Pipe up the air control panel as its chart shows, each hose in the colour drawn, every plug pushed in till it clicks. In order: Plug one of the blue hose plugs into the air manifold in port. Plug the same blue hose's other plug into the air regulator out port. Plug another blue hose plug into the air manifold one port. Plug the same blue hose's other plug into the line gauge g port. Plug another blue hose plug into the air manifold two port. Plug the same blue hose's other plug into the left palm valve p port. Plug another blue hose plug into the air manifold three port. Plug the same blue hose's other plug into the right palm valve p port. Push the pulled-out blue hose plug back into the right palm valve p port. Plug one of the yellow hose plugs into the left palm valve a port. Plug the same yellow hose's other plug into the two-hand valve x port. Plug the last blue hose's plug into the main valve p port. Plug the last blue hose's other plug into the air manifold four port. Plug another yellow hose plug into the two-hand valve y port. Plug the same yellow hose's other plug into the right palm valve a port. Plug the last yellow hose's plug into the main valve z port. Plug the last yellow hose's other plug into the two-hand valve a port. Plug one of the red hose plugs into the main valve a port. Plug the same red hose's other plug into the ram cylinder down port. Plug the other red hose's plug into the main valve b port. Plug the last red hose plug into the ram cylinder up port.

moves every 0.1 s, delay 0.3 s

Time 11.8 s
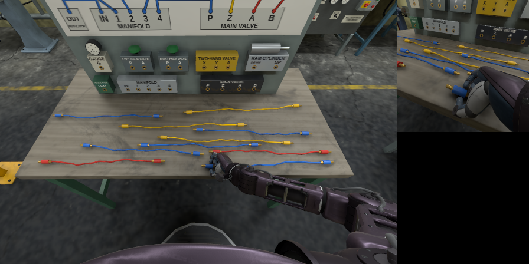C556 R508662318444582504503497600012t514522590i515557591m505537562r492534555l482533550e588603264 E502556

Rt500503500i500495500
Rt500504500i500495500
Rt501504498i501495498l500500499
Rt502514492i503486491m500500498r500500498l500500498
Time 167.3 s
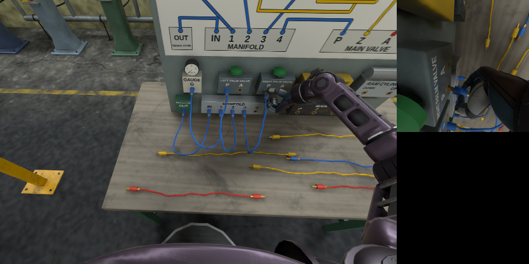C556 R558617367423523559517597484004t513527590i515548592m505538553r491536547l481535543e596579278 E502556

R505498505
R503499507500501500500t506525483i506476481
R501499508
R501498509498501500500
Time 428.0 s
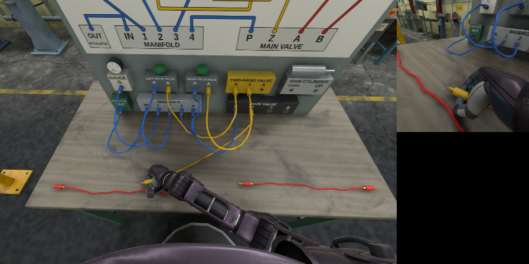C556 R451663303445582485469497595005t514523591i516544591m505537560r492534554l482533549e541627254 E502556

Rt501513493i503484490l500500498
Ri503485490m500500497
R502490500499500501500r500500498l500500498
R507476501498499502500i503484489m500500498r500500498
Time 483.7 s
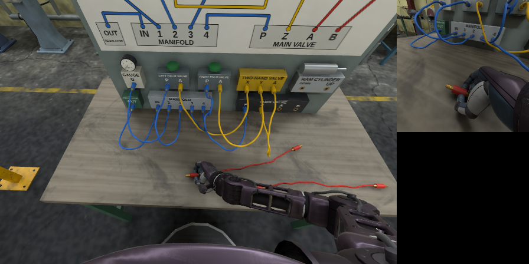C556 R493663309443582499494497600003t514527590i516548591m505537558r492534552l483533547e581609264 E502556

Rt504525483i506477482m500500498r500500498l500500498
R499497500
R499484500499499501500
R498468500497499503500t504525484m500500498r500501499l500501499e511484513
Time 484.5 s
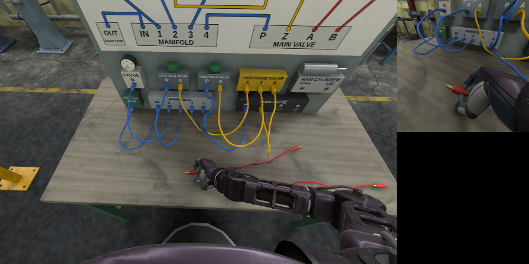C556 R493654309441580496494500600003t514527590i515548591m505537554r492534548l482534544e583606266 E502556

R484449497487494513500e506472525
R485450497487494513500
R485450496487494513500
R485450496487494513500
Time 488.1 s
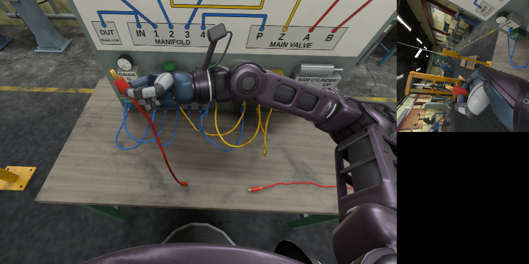C556 R468549300426476437434544560003t514527590i515548591m505538552r491535547l482535542e577571299 E502556

B505452498
B504459498
B502471498
B501486499
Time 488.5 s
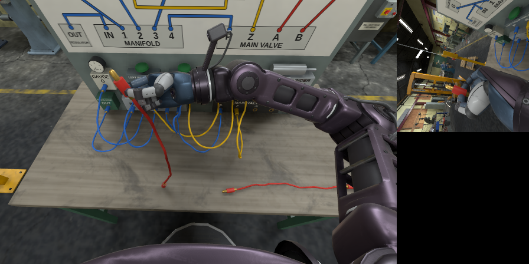C556 R467549300427475437433544560003t514527590i515548591m505538552r491535547l482535542e574571299 E502556

hold
hold
hold
hold
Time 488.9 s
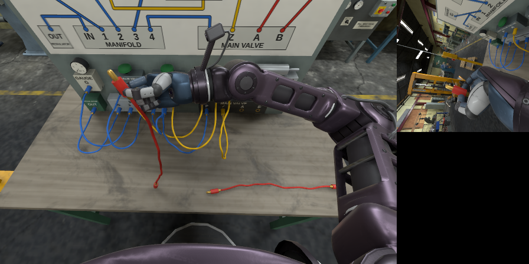C556 R466549300427475437433544560003t514527590i515548591m505538552r491535547l482535542e575571300 E502556

hold
hold
hold
hold
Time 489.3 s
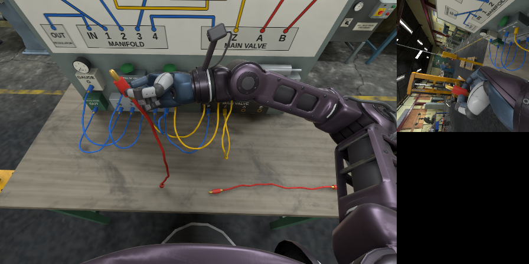C556 R467549300427475437433544560003t514527590i515548591m505538552r491535547l482535542e577571299 E502556

R499500499
R505500501499501500500
R523502509494505498500
R541504517488509497500
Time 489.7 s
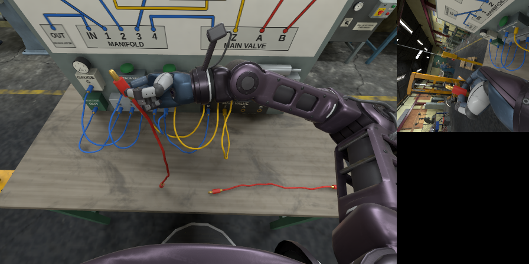C556 R467549300427475437433544560003t514527590i515548591m505538552r491535547l482535542e577571299 E502556

R552508521486511496500
R553512521485512496500
R550518520485512496500
R547523518485511496500
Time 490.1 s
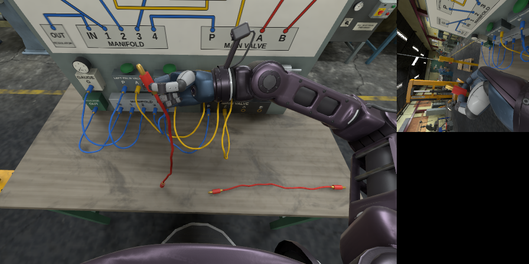C556 R478550305421471446440552560003t514527590i515548591m505538552r491535547l482535542e585572293 E502556

R546529517485511496500
R544532516485511496500
R543536514485512496500
R541538513485512496500
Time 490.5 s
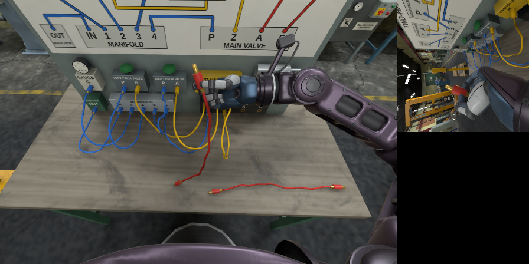C556 R498558314412467466452567557003t513527590i515548591m505538552r491535547l482535542e599572277 E502556

R538540512486511496500
R537542512485511496500
R534544511485512496500e507494482
R531546511485512496500e505495487
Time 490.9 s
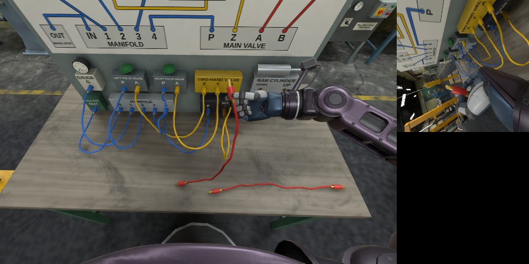C556 R516572321407466488465580548003t513527590i515548591m505538552r491535547l482535542e607571263 E502556

R529548512485512496500
R527549513485512496500
R524549515486512495500
R521550516485511495500
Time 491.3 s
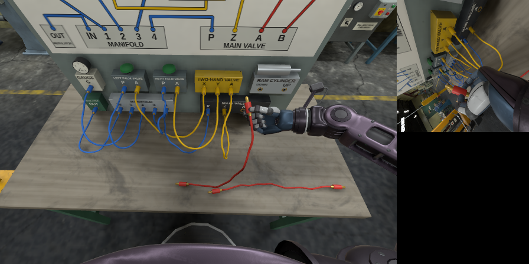C556 R530591326405470510476590535003t513527590i515548591m505538552r491535547l482535542e610570256 E502556

R518549519485512496500
R514549521485512496500
R510548524485512496500
R507546526486511496500
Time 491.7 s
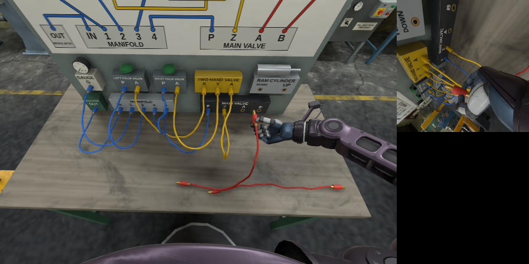C556 R540611333407480530485597519003t513527590i515548591m505538552r491535547l482535542e609573256 E502556

R503543529486511496500
R500539531487511496500
R496531533489509496500
R493524535491508496500e475508534
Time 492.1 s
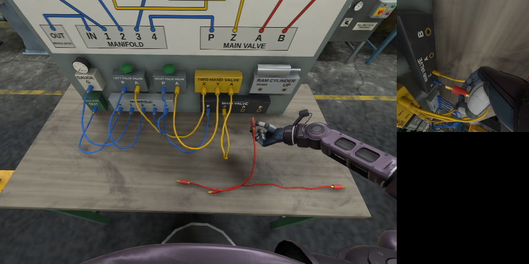C556 R544631343412491547491600501003t513527590i515548591m505538552r491535547l482535542e604580262 E502556

R493517534493506497500e474506533
R494511530495504498500e476505527
R496505518e485504516
Re495501506
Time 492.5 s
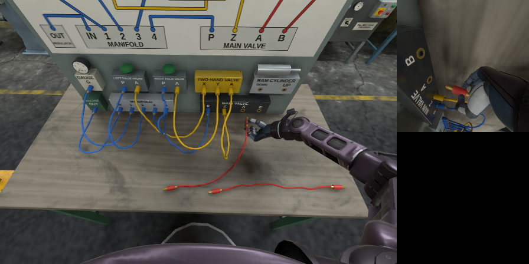C556 R543643357418503557495599488003t513527590i515548591m505538552r491535547l482535542e595586274 E502556

hold
hold
hold
hold
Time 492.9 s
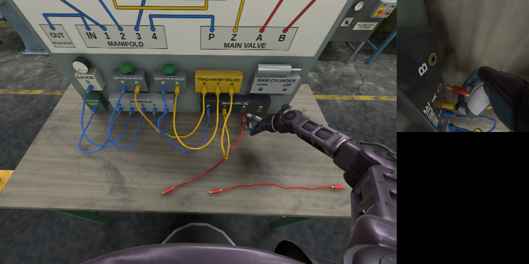C556 R542645363419506559495599484003t513527590i515548591m505538552r491535547l482535542e588587281 E502556

hold
R500499500
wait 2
R498499500
R496498502
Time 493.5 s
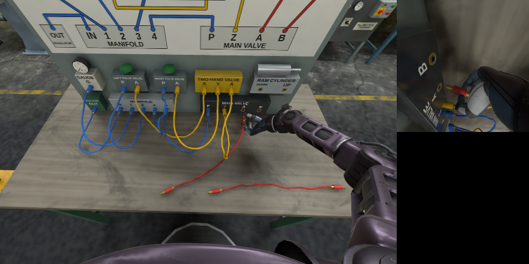C556 R542645363419506559496599485003t513527590i515548591m505538552r491535547l482535542e588587282 E502556

R494497505
R495497506
R497498507
R499499507
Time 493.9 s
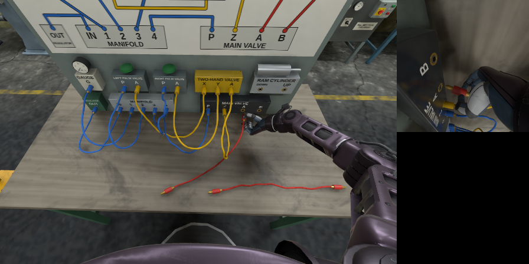C556 R542645364419506559496599485003t513527590i515548591m505538552r491535547l482535542e588587282 E502556

R499500506
R499500504
R499499502500501500500
hold
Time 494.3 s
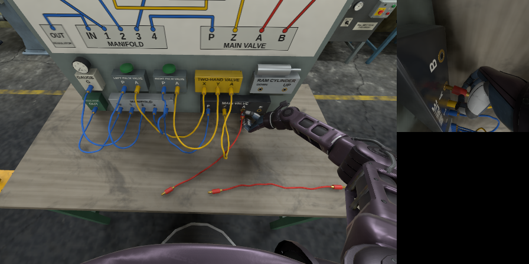C556 R541644367419506559496599485003t513527590i515548591m505538552r491535547l482535542e585588284 E502556

hold
hold
R502499502501500500500
R505499502
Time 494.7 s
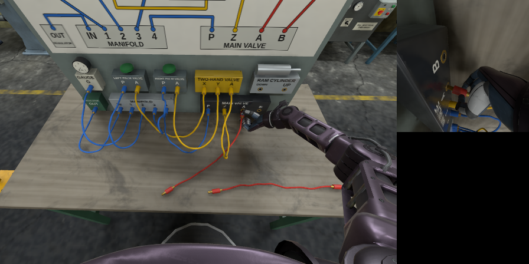C556 R541645368420506559495599484003t513528590i515548591m505538552r491535547l482535542e585588285 E502556

R506500503501500500500
R506500504
R505500506
R504499507
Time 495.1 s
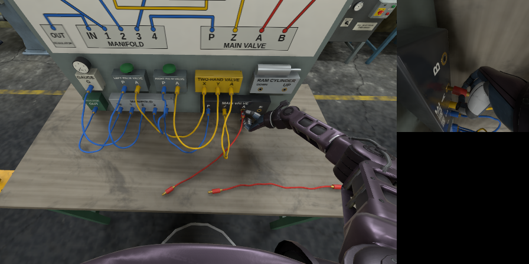C556 R542645368419505559495599485003t512527590i515549592m505538552r491535547l482535542e585588285 E502556

R502499508499501500500
R502498510498501500500
R502498511497501500500
R502498512497501499500
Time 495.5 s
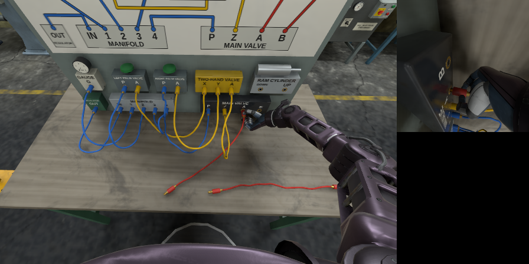C556 R543645369419505558495599485003t511528590i515549592m505538552r491535547l482535542e583589286 E502556

R501498512497501500500
R502498511497501500500
hold
hold
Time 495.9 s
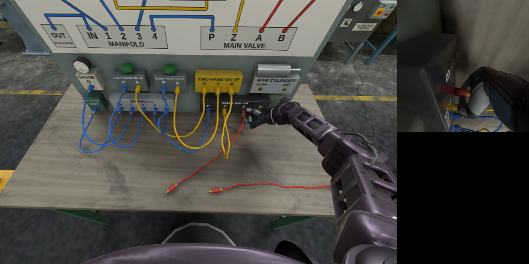C556 R544645372419508558495598480003t510528590i515549592m505538552r491535547l482535543e580589290 E502556

hold
R501499502504501499500
R501499496507501499500
R501499495
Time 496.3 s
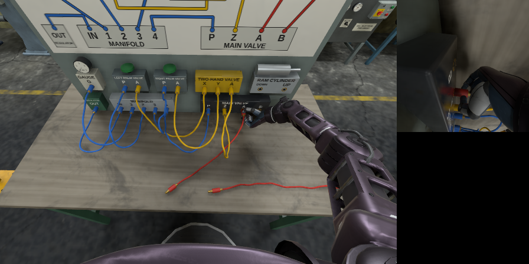C556 R544645373419509558495597478003t508528590i515549592m505538552r491535547l482535543e578588292 E502556

R501498495t508525483i506476481r500501500
R501498496501500500500
hold
hold
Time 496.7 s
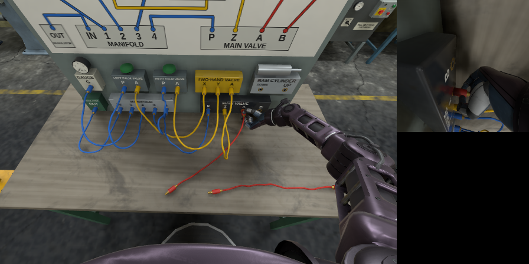C557 R543645370419506559495599484003t511528591i515549592m505538552r491535547l482535542e582589287 E502556

Rt507525483
Rt506519490i504482487m500499503r500500501l500500501
Rt504504496i501498496m500499505r500498505l501498503
Rt503492499i499510499m500499508l501498507
Rt502490500i498512499m500500505r500499506l500498507
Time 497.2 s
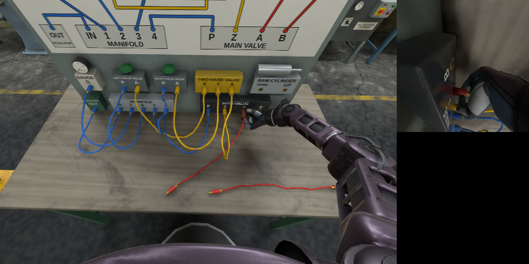C557 R543645370419506559495599484003t511528591i515549592m505538552r491536547l482535542e582589286 E502556

Rt501490501i498511500m500500505r500500505l500499505
Rt500496500i499504500r500499502l500500503
Rr500500501l500500502
R500500498t500501500
